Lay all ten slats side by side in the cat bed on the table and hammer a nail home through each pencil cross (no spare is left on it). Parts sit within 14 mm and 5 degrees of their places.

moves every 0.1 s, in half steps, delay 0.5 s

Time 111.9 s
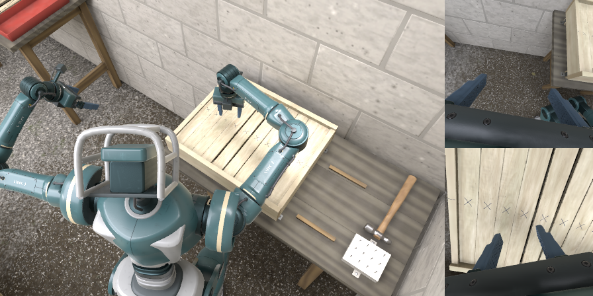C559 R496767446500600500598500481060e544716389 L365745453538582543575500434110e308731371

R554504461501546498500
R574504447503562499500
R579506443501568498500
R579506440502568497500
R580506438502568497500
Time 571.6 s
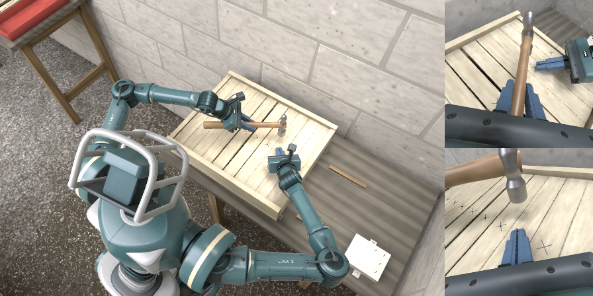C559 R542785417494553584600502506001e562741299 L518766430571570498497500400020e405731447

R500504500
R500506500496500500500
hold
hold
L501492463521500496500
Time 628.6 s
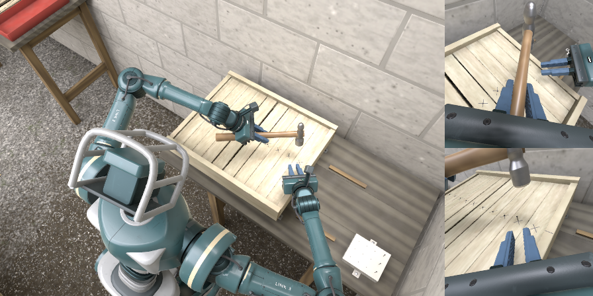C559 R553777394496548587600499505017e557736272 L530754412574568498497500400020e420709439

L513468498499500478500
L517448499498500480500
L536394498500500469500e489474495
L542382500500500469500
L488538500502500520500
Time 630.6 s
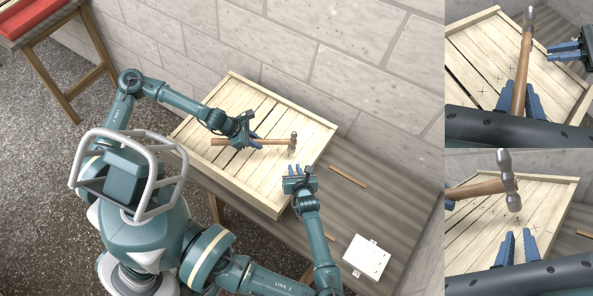C559 R553777394496549587600499505017e557736272 L523767412569573497497500400020e417712441

L441660504500500549500
L494498499499500497500
L515434498501500472500
L515458498499500471500
L513470498499502478500
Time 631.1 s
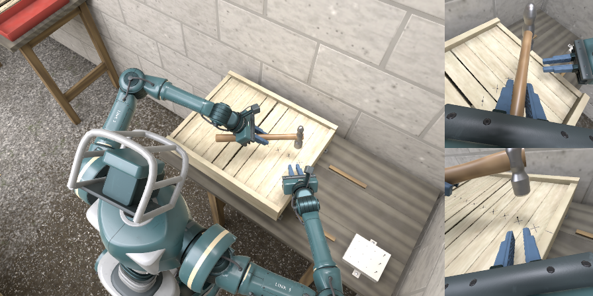C559 R552777394496549587600499505017e557736272 L523775412557582498497500400021e423713439

L517450499500502481500
L536392498500500469500e490472494
L542380500499498471500
L490536501501500522500
L426710502501500571500e550544495
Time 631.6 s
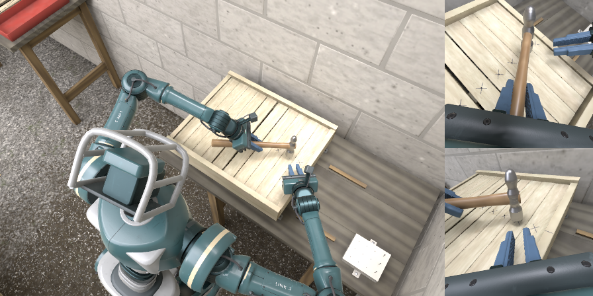C559 R553777394496549587600499505017e557736272 L524771412566575498497500400021e419713440

L440658503500500549500
L493498500499500497500
L517434499499500474500
L515458498499500471500
L513468498500502477500
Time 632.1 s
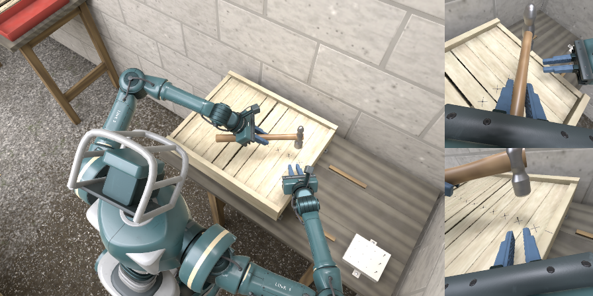C559 R553777394496549587600499505017e557737272 L523775412557582498497500400021e423713439

L515450498501502479500
L538394500500500469500e491474495
L543380498499500471500
L490536501501500522500
L426708502500500573500e548542494
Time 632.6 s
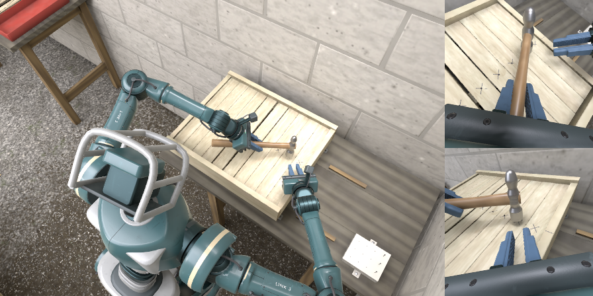C559 R553777394496549587600499505017e557736272 L524771412567575498497500400020e419713440

L440660503499500551500e532534498
L494498499499500497500
L515436498501500472500
L514458499500500469500
L512466500498502476500
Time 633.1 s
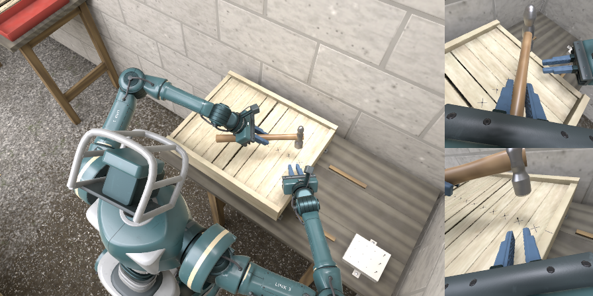C559 R552777394496549587600499505017e557737272 L523775412558582498497500400021e423712439

L517448499498502480500
L539392498499500471500e492474493
L545380499502498471500e500466488
L488536500502500520500e521498492
L426710502501500571500e547542496
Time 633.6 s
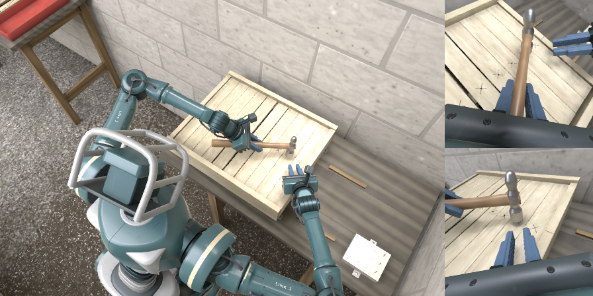C559 R553777394496549587600499505017e557736272 L524771412567574498497500400020e419713441

L437668504499500548500
L491506499499500490500
L518432497500500469500
L523442497499500474500
L512460500500502481500
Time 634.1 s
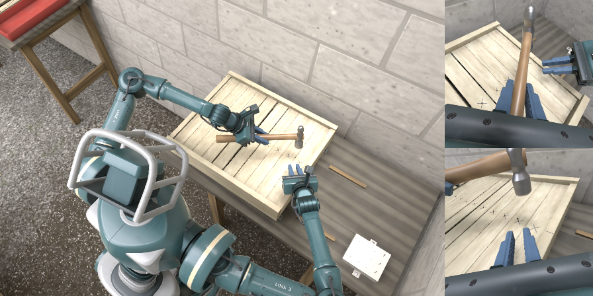C559 R552777394496549587600499505017e557736272 L523775412559581498497500400021e422712439

L500464500499502486500
L496474500499500490500
hold
hold
hold
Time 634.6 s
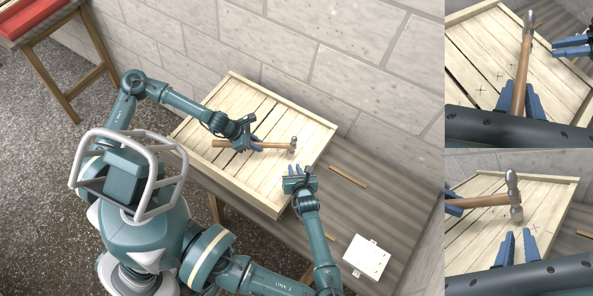C559 R553777394496549587600499505017e557736272 L524770412569573498497500400020e418713441

L533424499501500479500e503476490
L554384500501500475500e511468486
L499530502501500522500e528496489
L427710505500500573500e550542495
L439664505499500551500
L494498499499500497500
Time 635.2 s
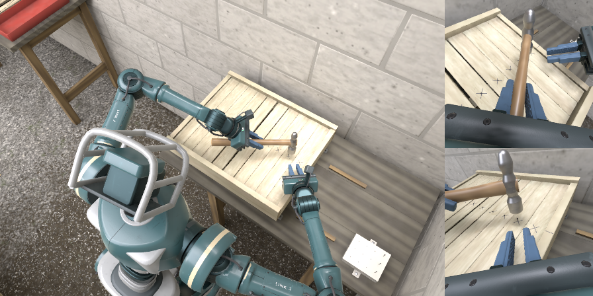C559 R553777394496549587600499505017e557737272 L524767412571570497497499400020e417710440

L515438498501500472500
L514458497500500469500
L513470498500502477500
L517448499499502478500
L539392498499500471500e492474493
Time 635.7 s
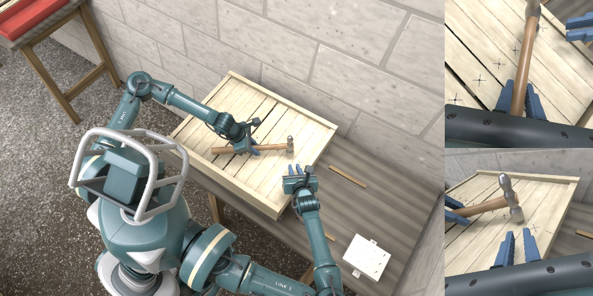C559 R553777394496549587600499505017e557736272 L521780413556583498497499400021e422712439

L545374499499500471500
L490534501501500522500
L425708504503500572500e548538494
L440664503501500552500
L494500499499500497500
